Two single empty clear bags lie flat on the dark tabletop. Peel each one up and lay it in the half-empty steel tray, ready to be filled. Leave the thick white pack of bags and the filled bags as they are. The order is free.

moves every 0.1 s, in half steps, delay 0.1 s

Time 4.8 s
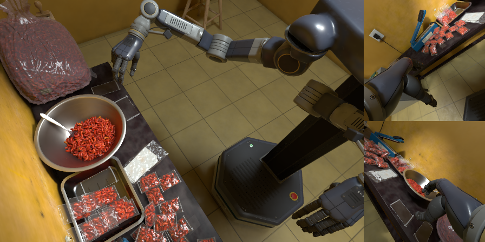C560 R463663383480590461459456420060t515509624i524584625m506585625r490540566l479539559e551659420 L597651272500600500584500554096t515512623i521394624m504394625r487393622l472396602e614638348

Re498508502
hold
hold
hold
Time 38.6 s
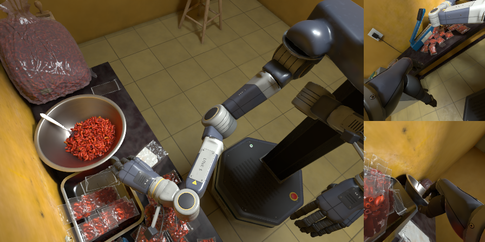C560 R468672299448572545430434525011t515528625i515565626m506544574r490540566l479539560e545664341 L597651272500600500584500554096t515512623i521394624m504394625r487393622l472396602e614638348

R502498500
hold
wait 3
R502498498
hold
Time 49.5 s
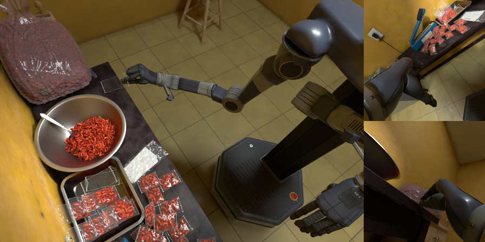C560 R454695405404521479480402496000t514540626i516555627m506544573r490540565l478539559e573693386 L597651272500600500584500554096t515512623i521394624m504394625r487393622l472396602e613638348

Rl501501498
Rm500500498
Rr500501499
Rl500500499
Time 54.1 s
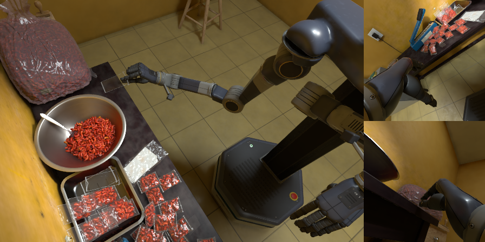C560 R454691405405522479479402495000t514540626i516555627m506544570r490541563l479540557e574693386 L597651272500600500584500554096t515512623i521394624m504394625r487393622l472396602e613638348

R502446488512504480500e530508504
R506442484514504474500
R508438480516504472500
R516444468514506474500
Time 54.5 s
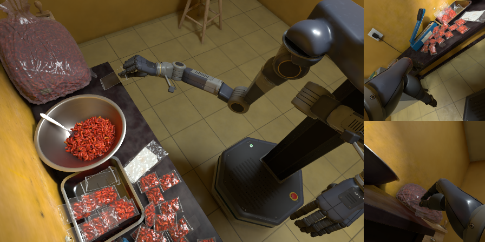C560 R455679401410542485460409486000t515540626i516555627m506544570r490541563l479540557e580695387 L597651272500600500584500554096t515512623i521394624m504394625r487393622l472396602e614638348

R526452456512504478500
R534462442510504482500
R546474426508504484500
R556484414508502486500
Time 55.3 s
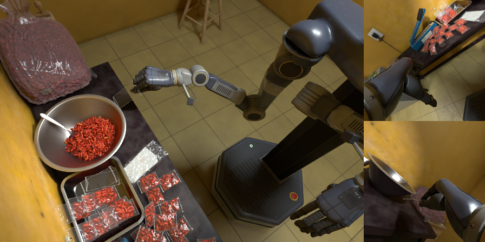C560 R477669366423564496439425476000t515540626i516555627m506544570r490541563l479540557e596698378 L597651272500600500584500554096t515512623i521394624m504394625r487393622l472396602e614638348

R556488414506502488500
R556488412506502488500
R558488412506502488500
R554486412506502488500
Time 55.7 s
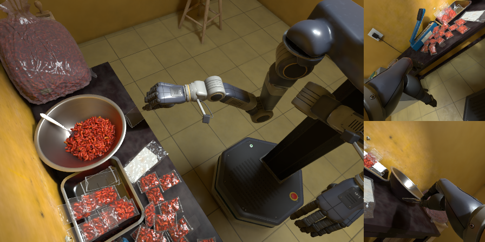C560 R489667347429571500432432474000t515540626i516555627m506544570r490541563l479540557e599698377 L597651272500600500584500554096t515512623i521394624m504394625r487393622l472396602e614638348

R546484410508502486500e442498510
R528478408508504486500e400492506
R500470408506504490500
R478464410504502492500
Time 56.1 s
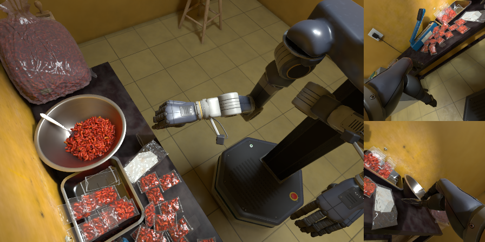C560 R493663329435576505426439472000t515540626i516555627m506544570r490541563l479540557e579695377 L597651272500600500584500554096t515512623i521394624m504394625r487393622l472396602e614638348

R462460420504500492500
R462464436504500494500
R472474456502500496500
R484484474
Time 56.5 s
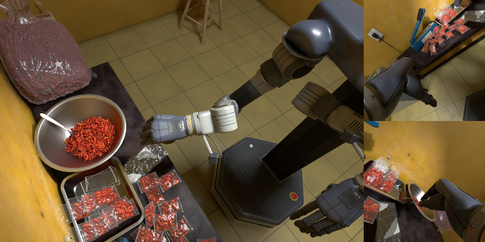C560 R485656314439579508423443471000t515540626i516555627m506544570r490541563l479540557e558686369 L597651272500600500584500554096t515512623i521394624m504394625r487393622l472396602e614638348

R494492490
R500498498500500500500
hold
hold
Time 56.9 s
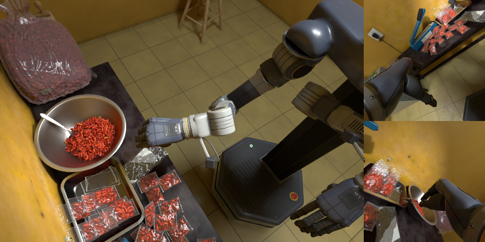C560 R484655313439579508423444471000t514540626i516555627m506544570r490541563l479540557e557685368 L597651272500600500584500554096t515512623i521394624m504394625r487393622l472396602e614638348

hold
hold
hold
hold
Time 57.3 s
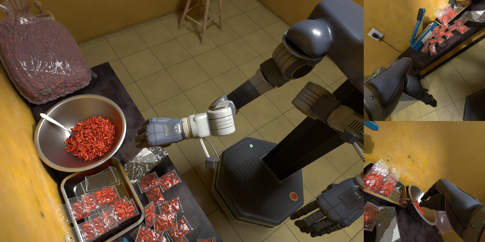C560 R484655313439579508423443471000t514540626i516555627m506544570r490541563l479540557e557685368 L597651272500600500584500554096t515512623i521394624m504394625r487393622l472396602e614638348

hold
hold
hold
hold
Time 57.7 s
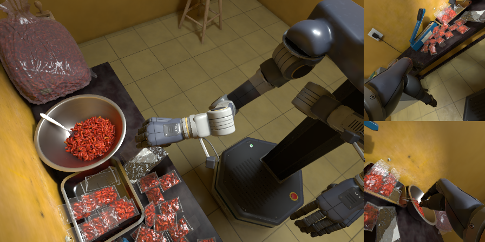C560 R484655313439579508423443471000t514540626i516555627m506544570r490541563l479540557e557685368 L597651272500600500584500554096t515512623i521394624m504394625r487393622l472396602e614638348

hold
hold
hold
hold
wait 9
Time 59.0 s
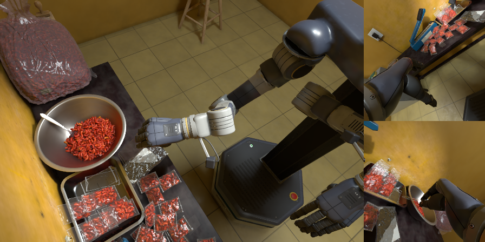C560 R484655313439579508423443471000t514540626i516555627m506544570r490541563l479540557e557685368 L597651272500600500584500554096t515512623i521394624m504394625r487393622l472396602e614638348

hold
hold
hold
hold
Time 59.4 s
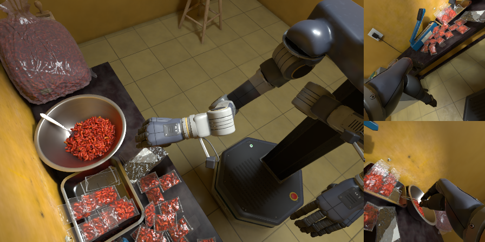C560 R484655313439579508423443471000t514540626i516556627m506544570r490541563l479540557e557685368 L597651272500600500584500554096t515512623i521394624m504394625r487393622l472396602e614638348

hold
hold
hold
hold
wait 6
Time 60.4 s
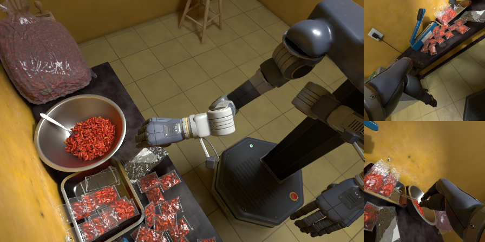C560 R484655313439579508423443471000t514540626i516556627m506544570r490541563l479540557e557685368 L597651272500600500584500554096t515512623i521394624m504394625r487393622l472396602e614638348

hold
hold
hold
hold
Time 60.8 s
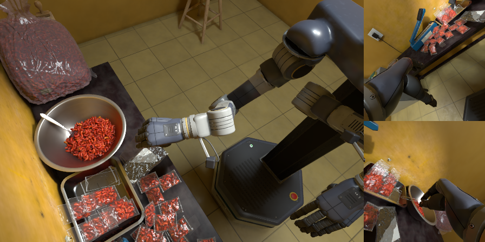C560 R484655313439579508423443471000t515540626i516556627m506544570r490541563l479540557e557685368 L597651272500600500584500554096t515512623i521394624m504394625r487393622l472396602e614638348

hold
hold
hold
hold
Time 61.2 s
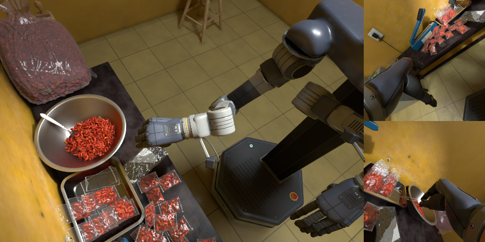C560 R484655313439579508423443471000t514540626i516556627m506544570r490541563l479540557e557685368 L597651272500600500584500554096t515512623i521394624m504394625r487393622l472396602e614638348

hold
hold
hold
hold
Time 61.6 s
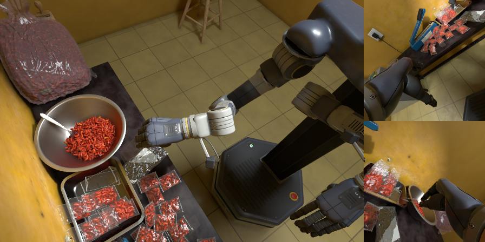C560 R484655313439579508423443471000t514540626i516556627m506544570r490541563l479540557e557685368 L597651272500600500584500554096t515512623i521394624m504394625r487393622l472396602e614638348

hold
hold
hold
hold
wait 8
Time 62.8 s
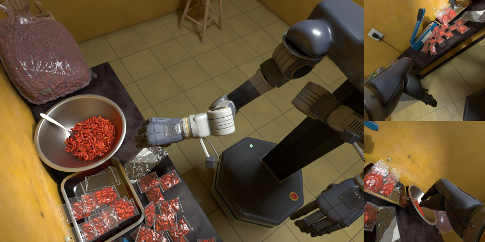C560 R484655313439579508423443471000t514540626i516556627m506544570r490541563l479540557e557685368 L597651272500600500584500554096t515512623i521394624m504394625r487393622l472396602e614638348

hold
hold
hold
hold
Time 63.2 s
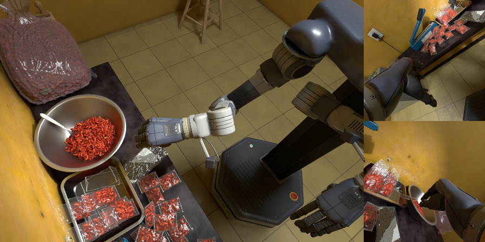C560 R484655313439579508423443471000t514540626i516556627m506544570r490541563l479540557e557685368 L597651272500600500584500554096t515512623i521394624m504394625r487393622l472396602e614638348

hold
hold
hold
hold
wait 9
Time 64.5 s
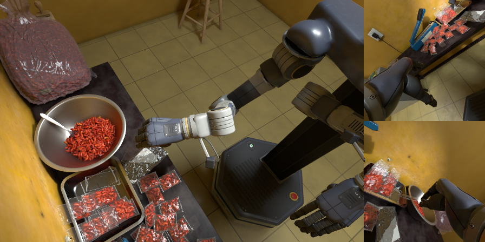C560 R484655313439579508423443471000t514540626i516556627m506544570r490541563l479540557e557685368 L597651272500600500584500554096t515512623i521394624m504394625r487393622l472396602e614638348

hold
hold
hold
hold
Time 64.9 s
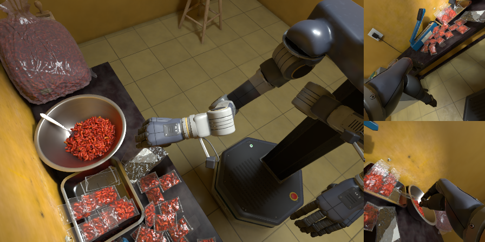C560 R484655313439579508423443471000t515540626i516556627m506544570r490541563l479540557e557685368 L597651272500600500584500554096t515512623i521394624m504394625r487393622l472396602e614638348

hold
hold
hold
hold
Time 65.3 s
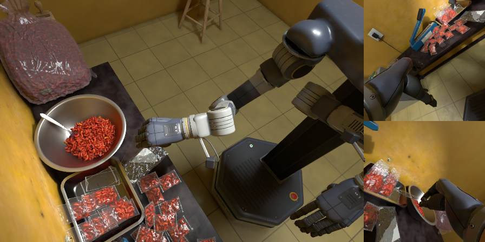C560 R484655313439579508423443471000t515540626i516556627m506544570r490541563l479540557e557685368 L597651272500600500584500554096t515512623i521394624m504394625r487393622l472396602e614638348

hold
hold
hold
hold
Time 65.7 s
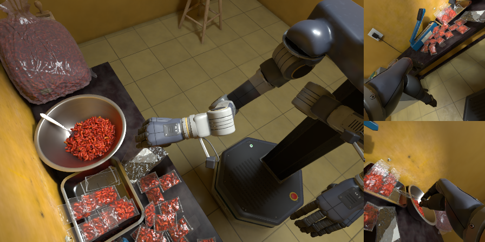C560 R484655313439579508423443471000t515540626i516556627m506544570r490541563l479540557e557685368 L597651272500600500584500554096t515512623i521394624m504394625r487393622l472396602e614638348

hold
hold
hold
hold
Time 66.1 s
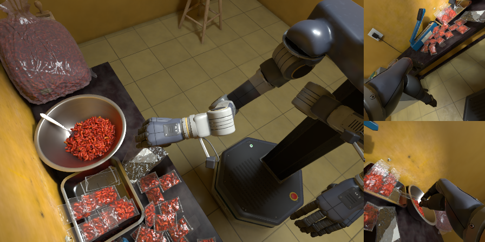C560 R484655313439579508423443471000t515540626i516555627m506544570r490541563l479540557e557685368 L597651272500600500584500554096t515512623i521394624m504394625r487393622l472396602e614638348

hold
hold
hold
hold
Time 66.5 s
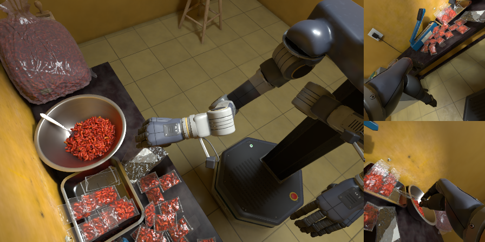C560 R484655313439579508423443471000t515540626i516555627m506544570r490541563l479540557e557685368 L597651272500600500584500554096t515512623i521394624m504394625r487393622l472396602e614638348

hold
hold
hold
hold
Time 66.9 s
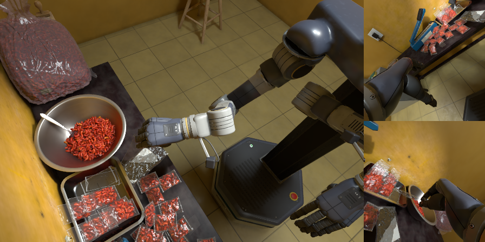C560 R484655313439579508423443471000t515540626i516555627m506544570r490541563l479540557e557685368 L597651272500600500584500554096t515512623i521394624m504394625r487393622l472396602e614638348

hold
hold
hold
hold
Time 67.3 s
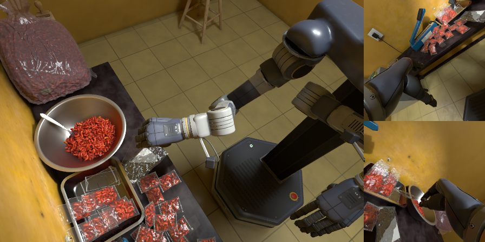C560 R484655313439579508423443471000t514540626i516555627m506544570r490541563l479540557e557685368 L597651272500600500584500554096t515512623i521394624m504394625r487393622l472396602e614638348

hold
hold
hold
hold
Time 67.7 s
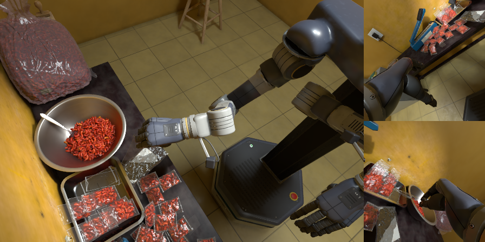C560 R484655313439579508423443471000t514540626i516555627m506544570r490541563l479540557e557685368 L597651272500600500584500554096t515512623i521394624m504394625r487393622l472396602e614638348

hold
hold
hold
hold
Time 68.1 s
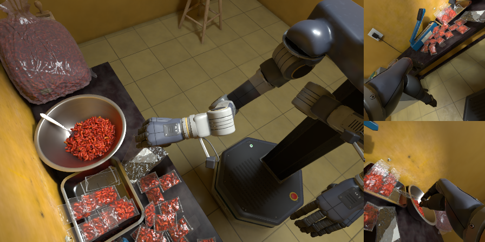C560 R484655313439579508423443471000t514540626i516555627m506544570r490541563l479540557e557685368 L597651272500600500584500554096t515512623i521394624m504394625r487393622l472396602e614638348

hold
hold
hold
hold
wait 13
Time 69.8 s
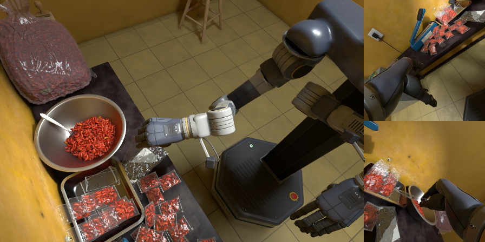C560 R484655313439579508423443471000t514540626i516555627m506544570r490541563l479540557e557685368 L597651272500600500584500554096t515512623i521394624m504394625r487393622l472396602e614638348

hold
hold
hold
hold
